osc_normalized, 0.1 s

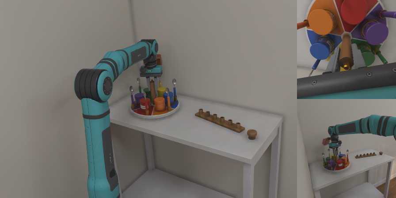R 627 -268 977, 0 0 -100, 29 96 0, 25. Base. Camera -1040 -204 1690, 91 -2 -42, -7 -99 -11

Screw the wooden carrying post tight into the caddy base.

[-0.006, -0.004, 0.000, 0.000, 0.001, -0.326, 0.76, 0.000, 0.000, 0.000]
